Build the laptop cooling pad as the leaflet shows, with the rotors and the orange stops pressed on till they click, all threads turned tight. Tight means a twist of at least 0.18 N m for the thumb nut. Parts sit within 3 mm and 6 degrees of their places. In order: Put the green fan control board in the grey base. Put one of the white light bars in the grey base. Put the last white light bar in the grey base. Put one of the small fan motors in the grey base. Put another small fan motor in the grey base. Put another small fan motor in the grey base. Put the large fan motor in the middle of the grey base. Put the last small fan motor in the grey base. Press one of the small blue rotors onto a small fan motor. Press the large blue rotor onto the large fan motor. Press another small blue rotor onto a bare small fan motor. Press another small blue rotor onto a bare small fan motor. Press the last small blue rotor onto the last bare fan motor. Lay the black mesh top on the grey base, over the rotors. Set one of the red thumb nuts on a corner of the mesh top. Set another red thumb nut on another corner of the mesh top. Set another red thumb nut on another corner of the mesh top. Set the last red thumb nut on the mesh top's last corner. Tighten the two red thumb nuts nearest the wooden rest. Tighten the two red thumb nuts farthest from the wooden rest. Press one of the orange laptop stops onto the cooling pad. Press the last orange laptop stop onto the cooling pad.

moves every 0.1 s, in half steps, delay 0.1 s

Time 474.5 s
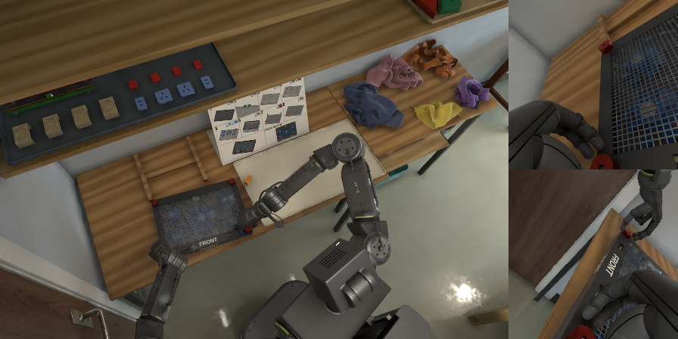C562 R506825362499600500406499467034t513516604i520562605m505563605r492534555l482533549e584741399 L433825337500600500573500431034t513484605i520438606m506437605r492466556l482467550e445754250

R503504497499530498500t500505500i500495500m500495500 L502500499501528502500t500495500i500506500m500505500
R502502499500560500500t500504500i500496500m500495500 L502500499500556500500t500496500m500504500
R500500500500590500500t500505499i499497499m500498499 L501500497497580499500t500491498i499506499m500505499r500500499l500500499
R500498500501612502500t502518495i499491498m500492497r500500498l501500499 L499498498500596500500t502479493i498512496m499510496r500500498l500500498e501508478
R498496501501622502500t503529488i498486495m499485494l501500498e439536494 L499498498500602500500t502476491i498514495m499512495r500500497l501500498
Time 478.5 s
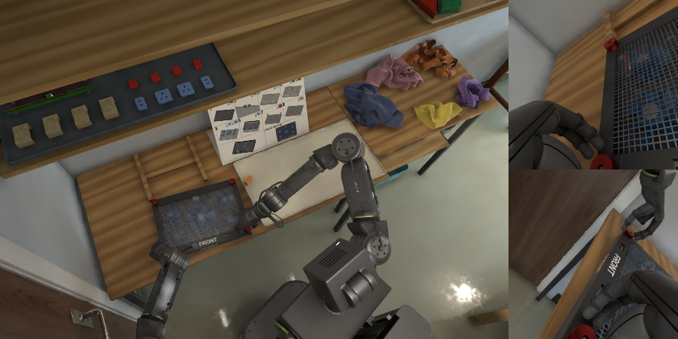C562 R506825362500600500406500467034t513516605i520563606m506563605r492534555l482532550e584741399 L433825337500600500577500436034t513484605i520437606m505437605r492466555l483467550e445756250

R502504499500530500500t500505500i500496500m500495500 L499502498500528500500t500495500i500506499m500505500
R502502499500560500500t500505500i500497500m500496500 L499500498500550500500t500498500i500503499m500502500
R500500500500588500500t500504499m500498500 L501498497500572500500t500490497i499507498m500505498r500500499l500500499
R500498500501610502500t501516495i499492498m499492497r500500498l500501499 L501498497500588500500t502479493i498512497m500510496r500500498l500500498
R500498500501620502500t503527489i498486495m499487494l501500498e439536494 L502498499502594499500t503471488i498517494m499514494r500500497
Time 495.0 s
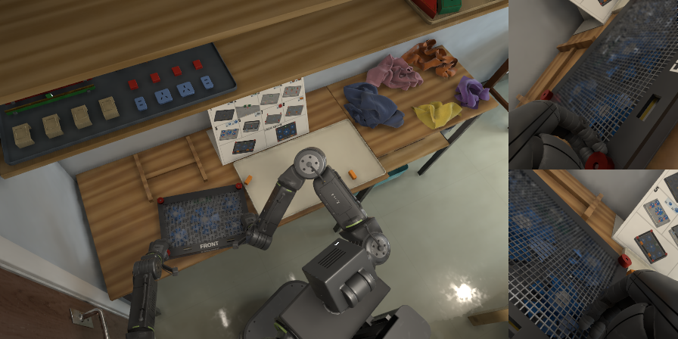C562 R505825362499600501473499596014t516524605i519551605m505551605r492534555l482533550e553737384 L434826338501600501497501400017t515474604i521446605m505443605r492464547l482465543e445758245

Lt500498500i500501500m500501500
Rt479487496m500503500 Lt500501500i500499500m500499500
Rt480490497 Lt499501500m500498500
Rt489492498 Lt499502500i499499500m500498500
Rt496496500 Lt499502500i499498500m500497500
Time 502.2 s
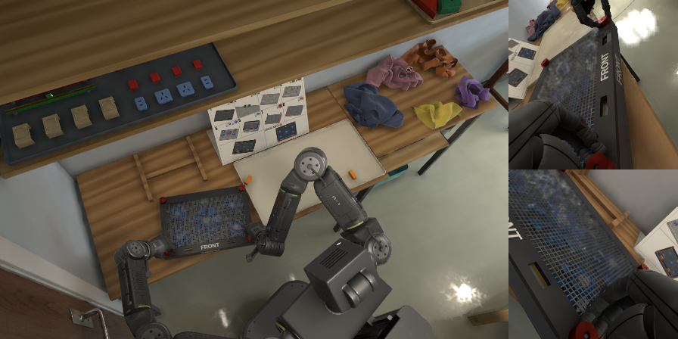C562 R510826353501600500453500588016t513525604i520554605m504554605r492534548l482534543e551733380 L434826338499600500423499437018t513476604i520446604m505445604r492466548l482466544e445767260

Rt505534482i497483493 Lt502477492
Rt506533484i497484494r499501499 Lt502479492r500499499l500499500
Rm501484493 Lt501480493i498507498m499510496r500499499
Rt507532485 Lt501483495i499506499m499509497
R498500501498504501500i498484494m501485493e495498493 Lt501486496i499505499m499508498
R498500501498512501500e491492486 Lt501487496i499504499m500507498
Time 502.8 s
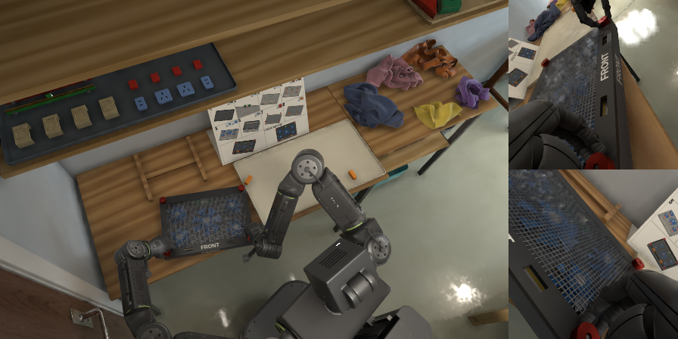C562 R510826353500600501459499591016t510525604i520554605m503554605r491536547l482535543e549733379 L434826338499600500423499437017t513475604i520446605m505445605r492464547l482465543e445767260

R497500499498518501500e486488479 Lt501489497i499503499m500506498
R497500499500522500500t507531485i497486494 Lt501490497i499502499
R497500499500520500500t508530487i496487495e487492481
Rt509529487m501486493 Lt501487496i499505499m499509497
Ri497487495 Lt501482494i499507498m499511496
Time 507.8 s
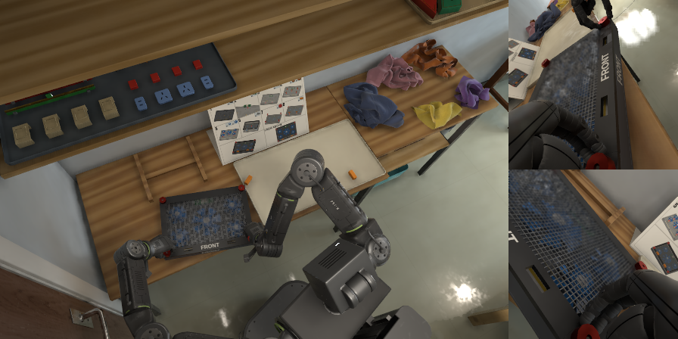C562 R509826353500600500453500588021t512522605i520554605m505556605r491534551l482533546e548728375 L434826338500600500423500437018t513476604i520446605m506445605r492464547l482465543e445766260

R503498509500490500500t501516495i499493498m500494497r500501498l500501498 L507494495500496500500t500492498
R505496515500492500500t500516495r500500498l501500498e520504521 L509494495500492500500
R505494520500490500500m500495498r500500498l501501498e529506528 L512492492500490500500
R506494523500488500500t499515496r500500498l500500498e532510531 L513492489500488500500
R505496526500486500500t499514496e538512536 L515494488500486500500t501493498m500506498
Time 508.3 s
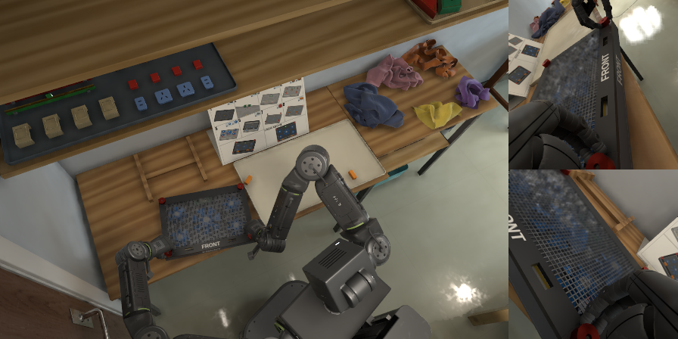C562 R510826355501600500445500584018t513524604i520553605m505555604r491534551l482534546e553729380 L435826337500600500426500433019t513475604i520445605m505444605r492464547l482465543e445766258

R504498528500486500500m500495499r500501498l500500498e538512536 L515496488500484500500
R502498529501486502500t499512497i499495499m500496499r500501498 L515496488500484500500t501494498
R502498529501486502500t498511497i499496499r500501498 L515496488500484500500m500508497
R502498529501486502500t498510497i500497499m500497499r500501498l500501499e533506522 L515496488500486500500
R502500529500486500500t498508498i500498500m500498500e537510527 L516496490500486500500t501491498i499504499m500509496
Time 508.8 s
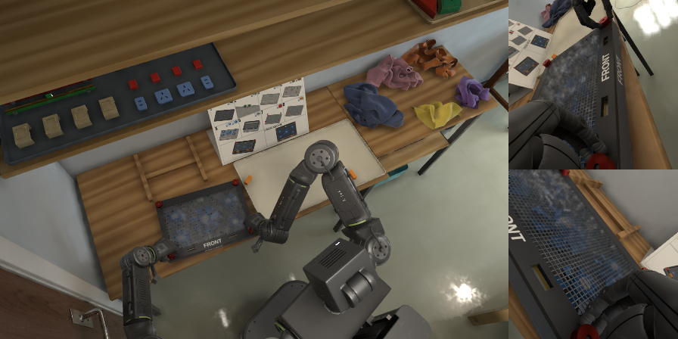C562 R510825361500600500437500578018t512523605i520553605m505555605r491535548l482534544e560731386 L438825335500600500433499425019t513475604i520445606m505443606r492464547l482465543e445765252

R502500525500488500500t499506499i500499500m500499500r500500501l500501500e535518528 L514498491500488500500t500490498m500510496
R501502521500490500500t499505499l501500502e530522525 L513500493500490500500i499505498
R502502516501492502500t499505499i500499500m500500499r500499502e524522521 L509500495500492500500
R501502510501494502500t500504499r500499503l501499502e522520520 L505500496500494500500t500492498i499503499m499507497
R502500506i499500500l500499502 Lt500494498m499506497
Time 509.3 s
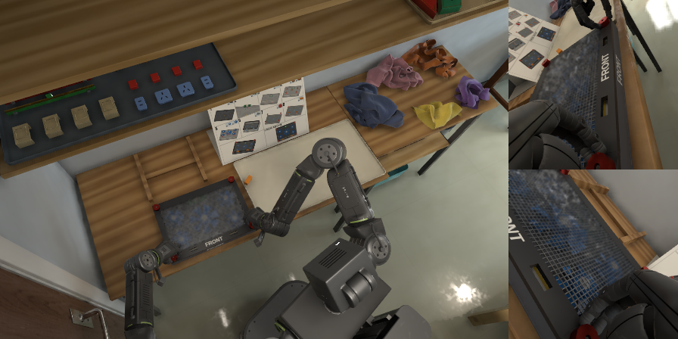C562 R510826366500600500431500572020t512522605i520553605m505556605r492535549l482534545e567734391 L440826334499600500439499420018t513475604i520445605m506444605r492464547l482465543e445764248

Rr500499502l500499502 L504498499i500502500
Rr500500502 Lm500509497
Rt498509498i500498499m500498500r500500501 Lt501490497i499505499m500510496
R503500501t498512497i500496499m500497499r500501498l500501499 Lt501487496i499506498m500512495
Rt498512497m500497499l500500498
Rt499506499i500498500m500499500r500500499l500500499 Lt501494498i500503499m500506498
Rt500499500i500501500m500501500r500500501l500500501 Lt500501500i500499500m499500500
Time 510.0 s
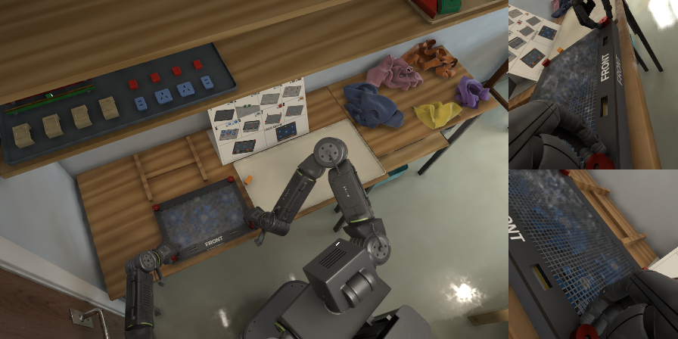C562 R510826366500600500430500572019t512522605i520553605m505555604r492535550l482534546e568736393 L440826334500600500440499420018t513475604i520446605m506444605r492464547l482465543e445764248

Rt500498500 Li500498500m500499500
Rt500498500i499502500m500502500r500500502l500500501 Lt500502500i500498500m500498500
Rt500498500i499503500m500503500 Lt500502500i500498500m500498500
Rt500497500i500504500m500504500 Lt500503500i500497500m500497500
Rt500493500i500509500m500508500r500499501l500500501 Lt500508500i500492500m500493500r500501503l500502502
Rt500495500m500506501r500500501 Lm500495500l500501502
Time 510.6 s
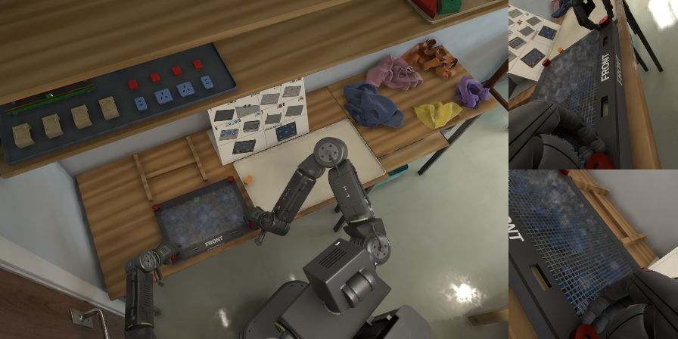C562 R510826366500600500430500572026t513519605i519557605m505558605r492535553l482533547e569736393 L440826333500600500440499420024t513478604i520442605m505440605r492464547l482465543e445764248

Ri500505500r500500502l500500501 Li500496500r500502504l500502504
Rl500500501 Lr500501505l500500503
Rr500499502l501499502 Lr500500503l500500502
Lt500501500r500499503l501500501
R502498499 L502496499r500500502l500500501
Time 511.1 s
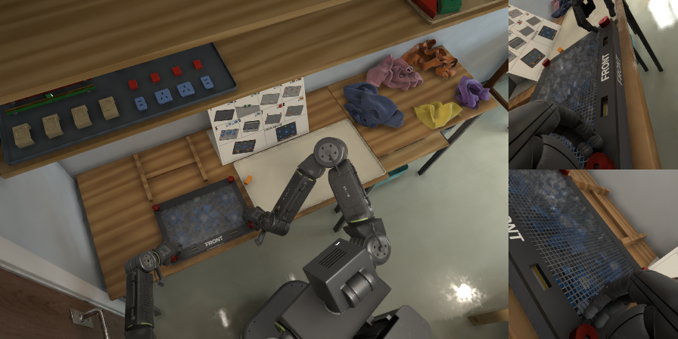C562 R510826366500600500430500572038t512514605i520564605m505564605r492534555l482533549e569736393 L440826333500600500440499420037t513485604i520436605m505435605r492466553l481466547e445764248

R502494499 L502494499l501501502
R501484504 L502482499
R502466512500498500500 L502462499r500500501l500500501
R505454539500494500500e564494520 L497442499500492500500l500500501
R507454574500490500500e603522540 L489426500500480500500
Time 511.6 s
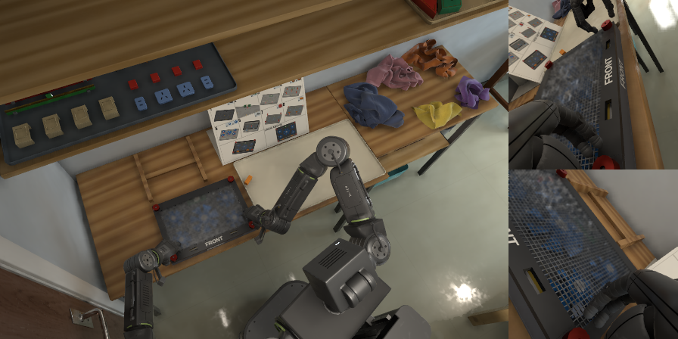C562 R510823368500600500430500571038t513514605i520564605m505564605r492533556l482532550e570734393 L440822333500600500440499420038t513486604i520436605m505435605r492466555l482467549e445763247

R510466609500486500500e630552550 L481428500500468500500
R511480630500482500500e632570545 L475442502500460500500
R512492638500480500500e619574532 L471462502500456500500
R512498642501480502500e593556516 L468476500500454500500
R511504640501482502500e570538507 L468484500500452500500
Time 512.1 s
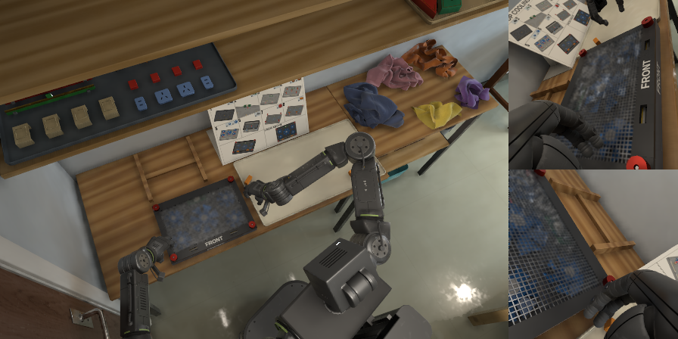C562 R512817391501600499422501562038t513514605i520564605m505564605r492533556l482532550e594743401 L435810334500600499462499407038t513486604i520436605m505435605r492466556l482467550e445757243

R512506638503482501500e550536504 L468488500500452500500
R509516618503484501500 L468492500500454500500e504480492
R507530587503488501500 L468494500501454502500
R505532551 L468494499501454502500
R503522522 L468492499501454502500
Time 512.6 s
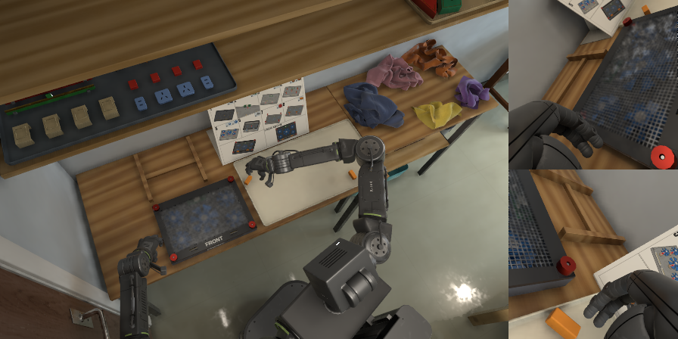C562 R514821416500600500415500553038t513514605i520564605m505564605r492533556l482532550e605751402 L428808334500600499496499400038t513486604i520436605m505435605r492466556l482467550e446754241

L470492498500454500500
L470494500500452500500
L468494500501452502500
L468494500501454502500
R499500498500498500500 L473494501501458502500e501482515
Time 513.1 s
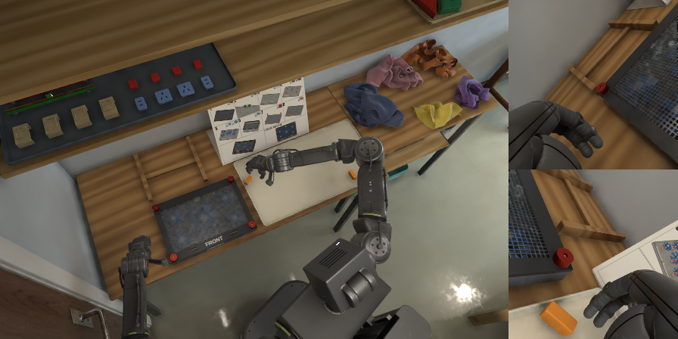C562 R514823418500600500415500553038t513514605i520564605m505564605r492533556l482532550e605752402 L421808334500600499531499405038t513486604i520436605m505435605r492466556l482467550e446751241

L479494501500466500500
L487496500500476500500
R502498499 L493496498
hold
hold
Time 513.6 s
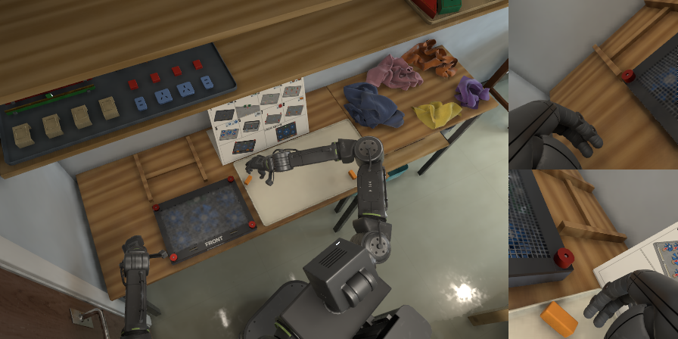C562 R514823418500600500414500552038t513514605i520564605m505564605r492533556l482532550e605752402 L417807335501600499549499413038t513486604i520436605m505435605r492466556l482467550e447748243

hold
hold
hold
R501498497
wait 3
R487504494t500503500i500498500m500498500
R475510490t501509499i500496500m500496499r500500499
R463524485t500503500i500498500m500498500r500501500
R461534486t500506499i500497500m500497500
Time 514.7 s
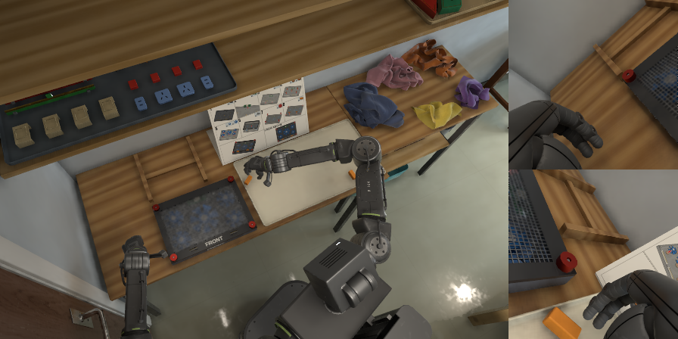C562 R511824417500600500414500552030t513519605i520562605m505562605r492533555l482532550e603752402 L417807335500600499549499413038t513486604i520436605m505435605r492466556l482467550e447748243

R471540489t501515496i500492498m500492498r500500498l500501499
R485538495t500503499i500498499m500498499r500499500l500501500
R497526497t499495501i500501501m500501501l500500501
Rt499491502i500503501m500503501r500500501
hold
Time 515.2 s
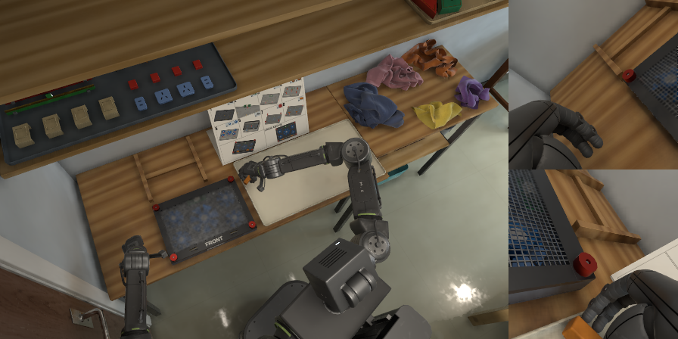C562 R506831416500600500414500552024t513522604i520559605m505559605r492533555l482533550e596756403 L417807335500600499549499413038t513486604i520436605m505435605r492466556l482467550e447748243

hold
Rt500503500i500497500m500498500
R502500499t500506500i500496500m500496500
Ri500496500m500496500
Rt500505500i500495500m500496500
Rt500504500i500496500m500496500
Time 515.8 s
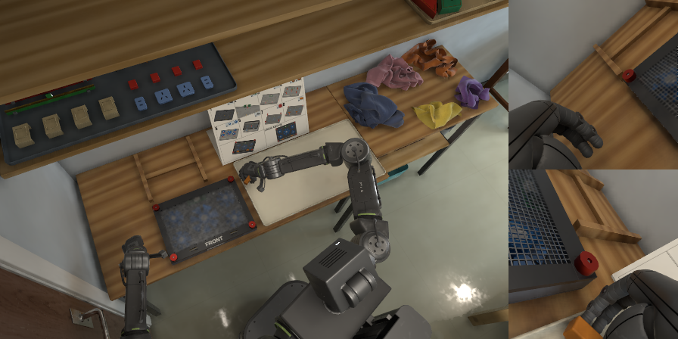C562 R506832416500600500414500552018t513525604i520555605m505555605r492534556l482533550e596757403 L417807334500600499549499413038t513486604i520436605m505435605r492466556l482467550e447748243

Rt500504500i500495500m500496500
Rt500499500i500499500m500495500
Rt500504498i500498499m500499499
Rt501512496i499495498m500497498r500500498l500500498
Rt502520493i499492497m500494497
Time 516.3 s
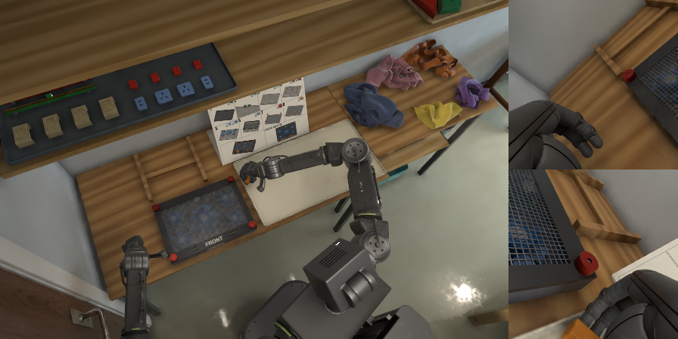C562 R506832416500600500414500552013t512526604i520552605m505552605r492534555l482533550e596757403 L417807334500600499549499413038t513486604i520436605m505435605r492466556l482467550e447748243

R502494499t502519493i499491497m500492496r500500497l501500498
R502476499l501501498
R500452494500502500500t502517494r500500498
R494430470500508500500i498491497r500500498l500500498
R488422441498518501500r500500498l500500498e490462495
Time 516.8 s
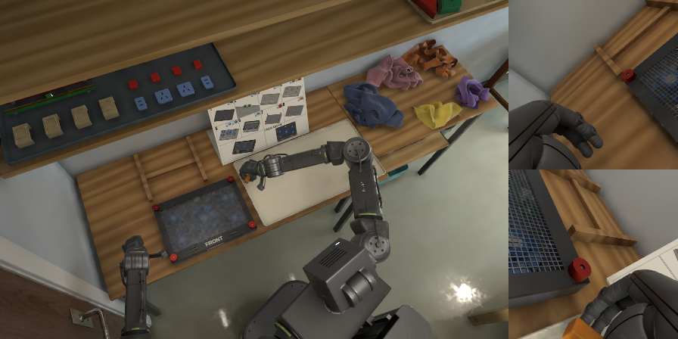C562 R506827416500600500415500552011t512528604i520551605m506552605r492534552l483534547e596755403 L417807335500600499549499413038t513486604i520436605m505435605r492466556l482467550e447748243

R482438407500528500500e468464494
R476462381500534500500m499492497r500500498l500500498e435472491
R473484368500540500500e413482488
R471496362500540500500e392488481
R470498360500542500500r500501499l500501499e373468464
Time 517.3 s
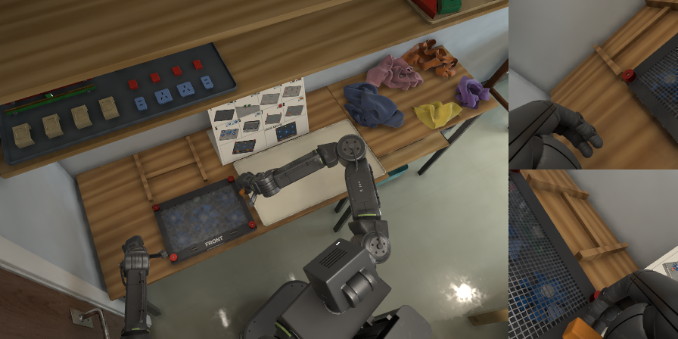C562 R501817394500600500429500570011t512528604i520552605m505552605r492533549l482533544e589749401 L417807334500600499549499413038t513486604i520436605m505435605r492466556l482467550e447748243

R470500360500540500500e357446442
R473502361500540500500e351430419
R473506369500538500500r499501499l500501499e358432401
R480516395499532498500e382450406
R487524426499524498500e413472422
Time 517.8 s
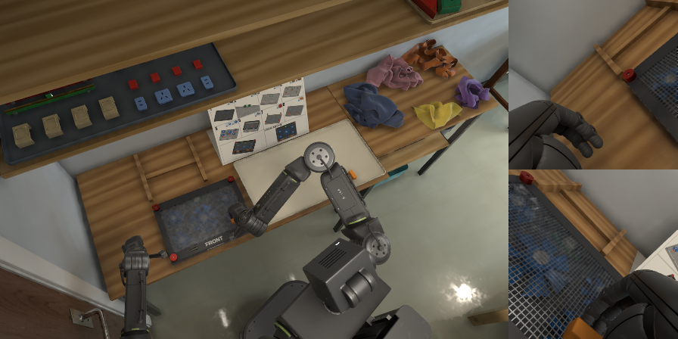C562 R494818365500600500452500588011t512528604i520552605m505552605r492535548l482535543e560738389 L417807334501600499549499413038t513486604i520436605m505435605r492466556l482467550e447748243

R494520460e450488454
Rt503517494r500501499e478496478
hold
hold
hold
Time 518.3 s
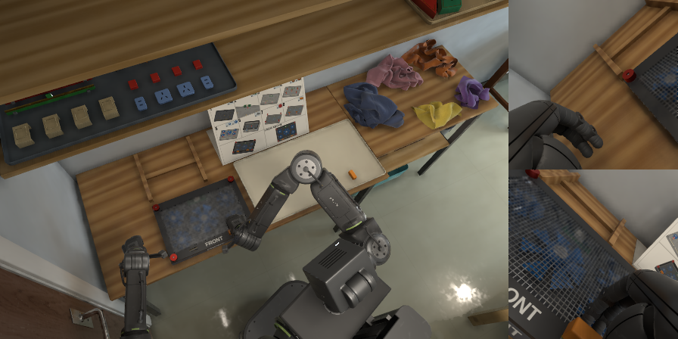C562 R493821358500600500459500591011t513528604i520552605m505552605r491536547l482535543e548734379 L417807334500600499549499413038t513486604i520436605m505435605r492466556l482467550e447748243

hold
hold
R503500501
R503500503
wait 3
R504504501491498503500
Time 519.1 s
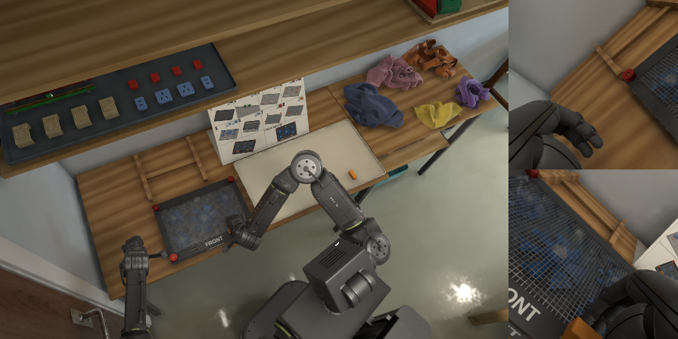C562 R493821358500600500459500591011t513528604i520552605m505552605r491536547l482535543e549734379 L417807334501600499549499413038t513486604i520436605m505435605r492466556l482467550e447748243

R504510501480496505500
R504514505470496504500
R503512509468498500500
R501508510476500498500
R503502508487500498500t501517494
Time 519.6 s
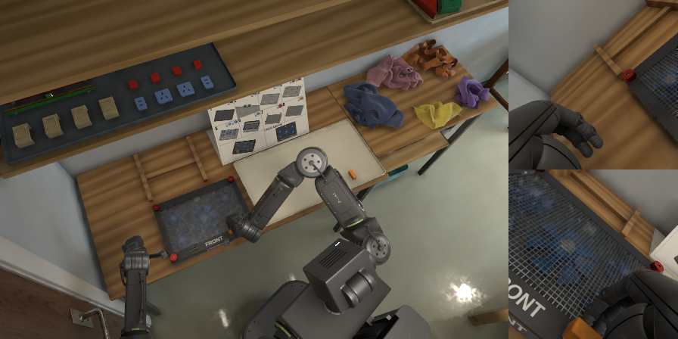C562 R493824359499599484457514589011t513528604i520552605m505552605r491536547l482535543e554737385 L417807334501600499549499413038t513486604i520436605m505435605r492466556l482467550e447748243

R504500505
R504500505500500500500
R504500501513500500500
R503500497525498500500
R504502492532498500500
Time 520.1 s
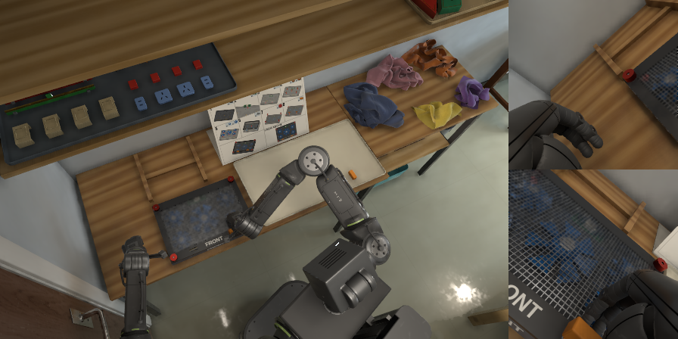C562 R493824360500599484457515589011t513528604i520552605m505552605r491536547l482535543e556738386 L417807334501600499549499413038t513486604i520436605m505435605r492466556l482467550e447748243

R503502490530500500500
R503504490523502505500e465494468
R504506492515504507500
hold
hold
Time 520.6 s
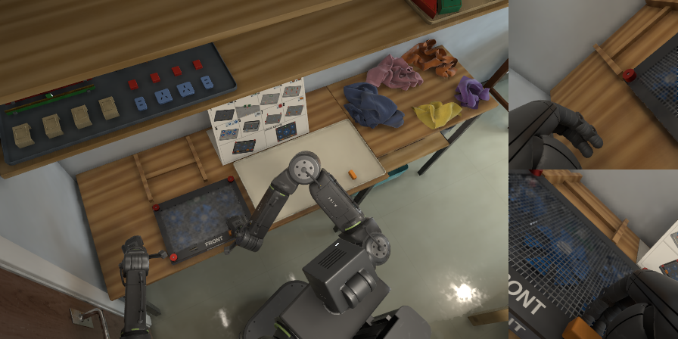C562 R493825358498600501458498591011t513528604i520552605m505552605r491536547l482535543e548736380 L417807334501600499549499413038t513486604i520436605m505435605r492466556l482467550e447748243

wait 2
R502506499
R502510499
R504514499
R504518501
R503522501
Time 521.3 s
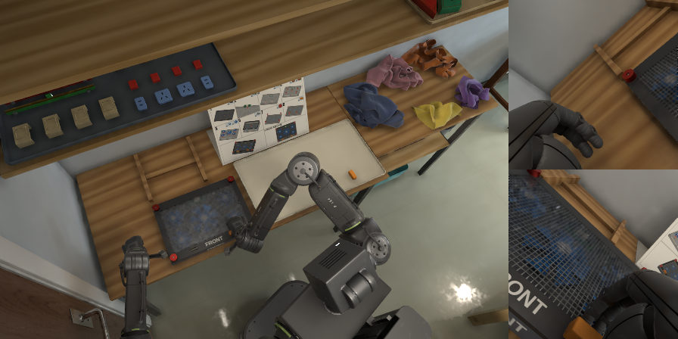C562 R493825358497600502458497591011t513528604i520552605m505552604r491536547l482535543e547737379 L417807334500600499549499413038t513486604i520436605m505435605r492466556l482467550e447748243

R503524501
R504524501
hold
hold
R504512501
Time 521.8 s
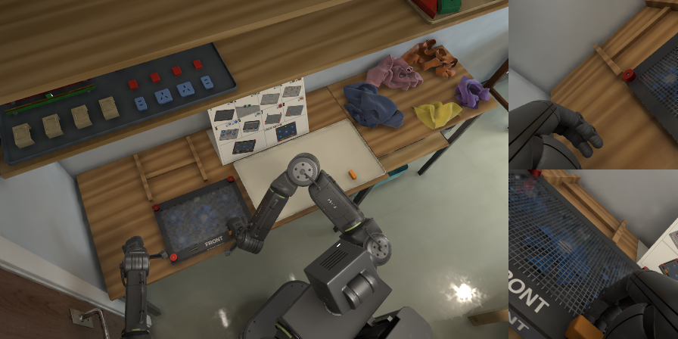C562 R493826358496600502458496591010t513529604i520552605m505552604r491536547l482535543e547738379 L417807334500600500549499413038t513486604i520436605m505435605r492466556l482467550e447748243

R504504501
R504498501
R504492501
hold
hold
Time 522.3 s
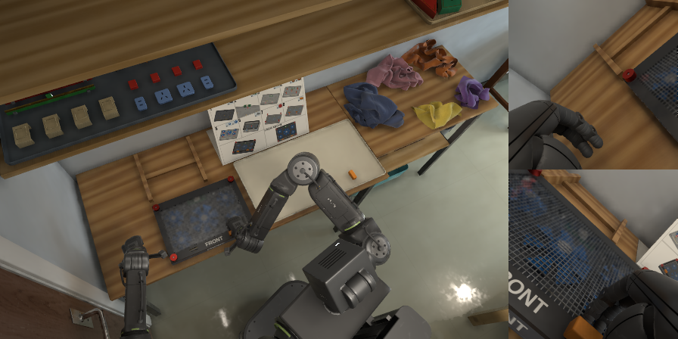C562 R493826358497600502458497591011t513528604i520552605m505552605r491536547l482535543e547737379 L416807334501600499549499413038t513486604i520436605m505435605r492466556l482467550e447748243

hold
Rt501509497i499495498m500496498
Rt500499500i500499500m500499500
Ri500501500m500501500
R502496499t500499500i500502500m500502500
Rt500498500i500502500m500502500
R502498499t500497500i500503500m500503500
Rt500495500i500504500m500504500r500500502l500499503
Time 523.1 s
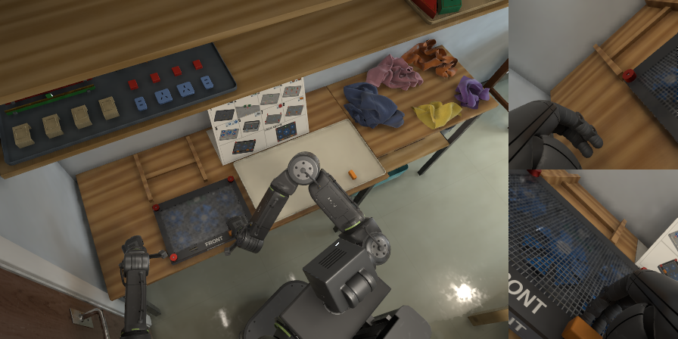C562 R493825358497600502458497591017t513525604i520555605m505555605r491536547l482535543e547737379 L417807334500600499549499413038t513486604i520436605m505435605r492466556l482467550e447748243

Rr500499503
Rt499497500r500498506l501498505
Rl500499503
R505490502500498500500r500500503l500500502
R509472507500494500500t500499500r500500502l500500501e518476504
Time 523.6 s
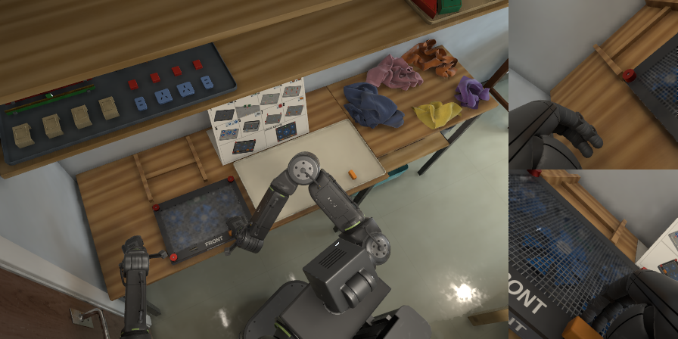C562 R493825358497600502458497591025t512521604i520558605m505558605r492534553l482533548e547737379 L417807334501600499549499413038t513486604i520436605m505435605r492466556l482467550e447748243

R521458518500484500500r500500502l501499502
R534456531500472500500
R544464542500462500500r500500501
R551476550501456497500r500500501
R556486550501454497500
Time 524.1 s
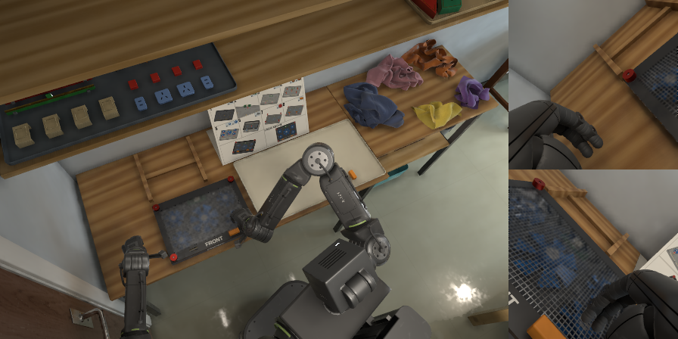C562 R499818364497600502443497582026t512520604i520558605m505558605r492534555l482532550e557731384 L417807334501600499549499413038t513486604i520436605m505435605r492466556l482467550e447748243

R555492549501454497500e615516562
R555494549500454500500e629540565
R554496551500454500500e638558562
R555496553500454500500e642560548
R554496551499454498500e638558532
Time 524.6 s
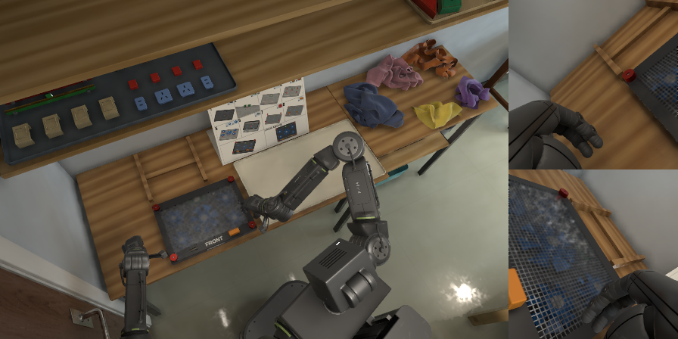C562 R510816375498600501419497558026t512520604i520558605m505558605r492534556l482532550e583734396 L417807334501600499549499413038t513486604i520436605m505435605r492466556l482467550e447748243

R554496551501454497500e631554518
R554496551501454497500e623546506
R554496551502454499500e611542495
R554496551500452500500e604540489
R552496552500452500500e590544485
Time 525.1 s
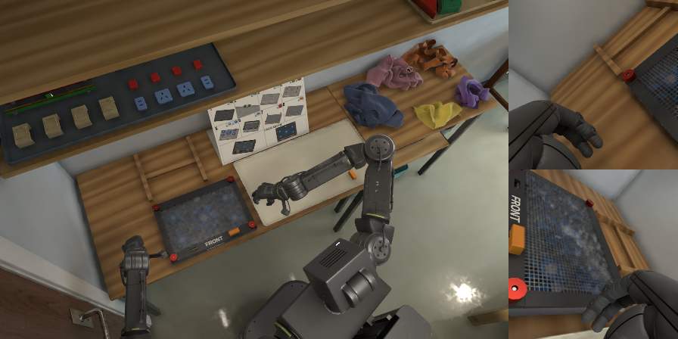C562 R521815385499600501404499528026t512520604i520558605m505558605r492534556l482532550e610745400 L417807334501600499549499413038t513486604i520436605m505435605r492466556l482467550e447748243

R552496552500454500500e577548484
R552496552502454499500e566546483
R554496551502452499500e555536483
R554496551502452499500
R554496551500452500500
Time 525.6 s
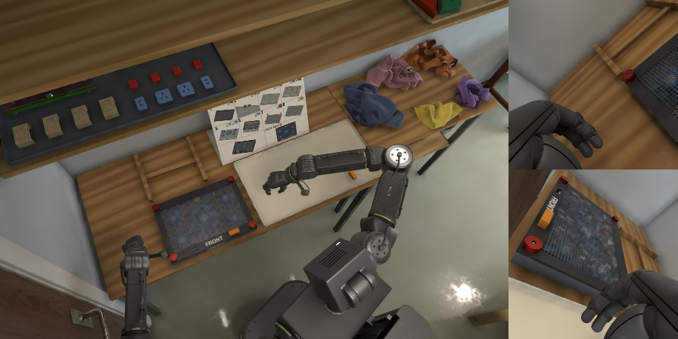C562 R533815397499600500400499493026t512520604i520558605m505558605r492534556l482532550e628755396 L417807335500600499549499413038t513486604i520436605m505435605r492466556l482467550e447748243

R551494550500452500500
R551496550499452498500
R551494550499452498500
R553496549499452498500
R551496550500454500500
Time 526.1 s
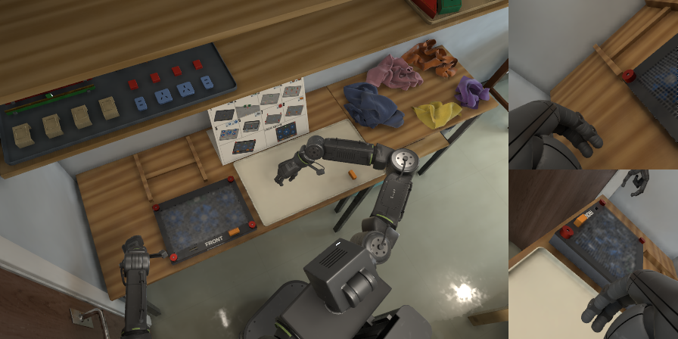C562 R544814408500600499408499460026t512520604i520558605m505558605r492534556l482532550e633758394 L417807335500600499549499413038t513486604i520436605m505435605r492466556l482467550e447748243

R551496548502454499500
R545496544501458497500
R537498534501466497500
R525498523501476497500
hold
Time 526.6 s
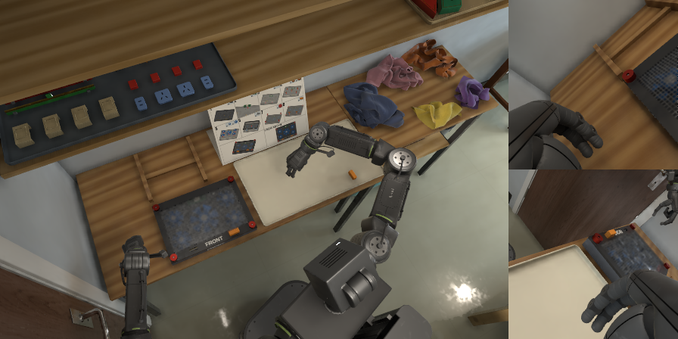C562 R553814417499600499424499435026t512520604i520558605m505558605r492534556l482532550e631759395 L417807335500600499549499413038t513486604i520436605m505435605r492466556l482467550e447748243

R506498504
hold
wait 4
R501498496
hold
R501498496
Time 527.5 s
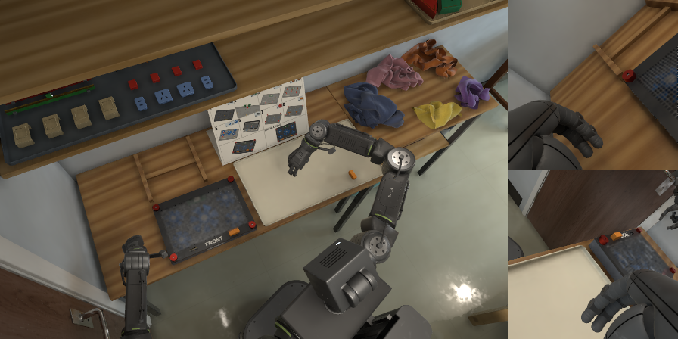C562 R554814418500600500427500432026t512520604i520558605m505558605r492534556l482532550e630759395 L417807335500600499549499413038t513486604i520436605m505435605r492466556l482467550e447748243

hold
hold
B499496495
B497486482
B494472464
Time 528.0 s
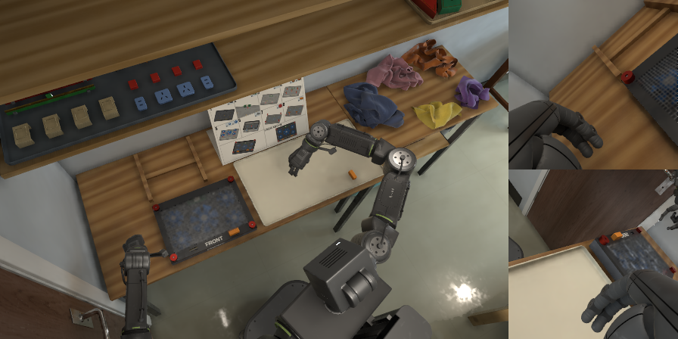C562 R556813418501600500426501433026t512520604i520558605m505558605r492534556l482532550e631759395 L418807336501600500548499412038t513486604i520436605m505435605r492466556l482467550e447748244

B491460449
B490453441
B490453440
B491459447
R494496494 B493470461
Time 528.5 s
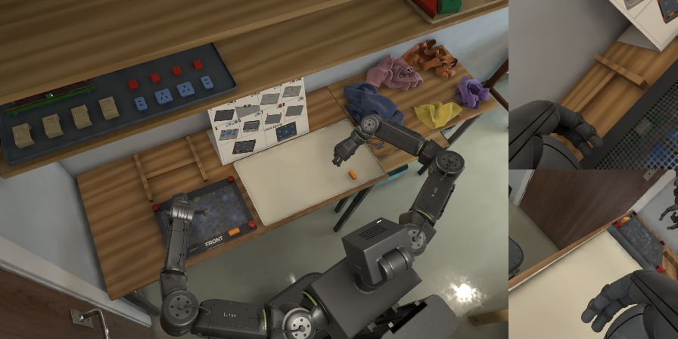C562 R605814430500600499414500448026t512520604i520558605m505558605r492534556l482532550e670759393 L453806377500600499530499405038t513486604i520436605m505435605r492466556l482467550e461748277

B496484480
L492504494502500499500
hold
hold
hold
